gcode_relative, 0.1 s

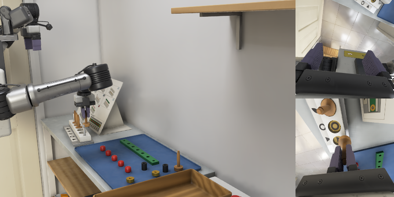R 482 -23 129, 0 0 -100, 96 -27 0, 11. L 309 140 468, 0 0 -100, 0 -100 0, 94. Base. Camera -292 -1592 596, 58 78 -22, 80 -60 -3

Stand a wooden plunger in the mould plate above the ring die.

T1 G91 G1 X-4.3 Y10.7 Z-3.9 A0.0 B0.0 C0.0 S0.0
